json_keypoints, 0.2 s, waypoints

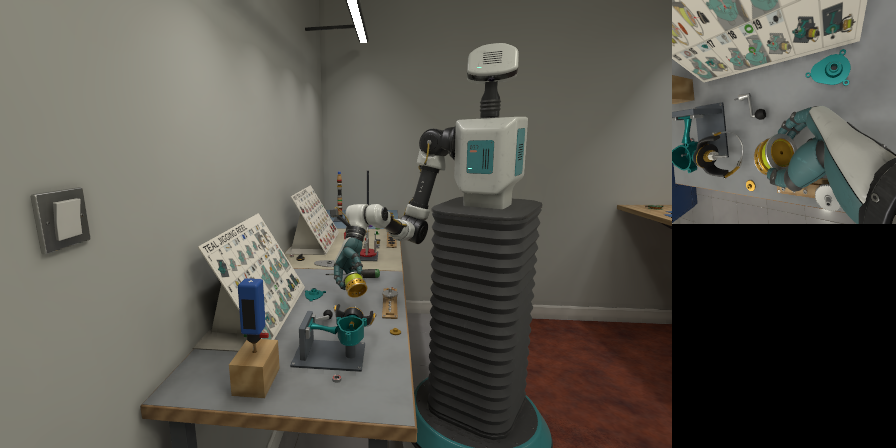R 520 -221 896, 51 72 -47, 23 -64 -74, 51, tips 15 13 124, 24 78 125, 6 80 125, -10 43 55, -22 42 51. Base. Camera 1402 432 1300, -76 -61 -21, -62 78 -2
{"arm": {"points": [459.2, -307.4, 951.8, 512.0, -197.8, 922.1, 528.5, -243.3, 869.6], "thumb": [15.0, 12.7, 124.1], "index": [24.3, 78.0, 125.3], "middle": [6.1, 80.2, 125.0], "ring": [-9.9, 43.4, 55.4], "little": [-22.0, 41.6, 50.6]}, "base": [0.0, 0.0, 0.000]}

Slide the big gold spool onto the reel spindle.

{"arm": {"points": [461.7, -296.1, 941.3, 526.4, -193.5, 919.4, 535.1, -224.4, 872.9], "thumb": [16.2, 34.6, 120.4], "index": [22.9, 65.9, 123.4], "middle": [6.1, 68.6, 122.3], "ring": [-10.1, 43.7, 55.3], "little": [-21.6, 41.6, 50.5]}}
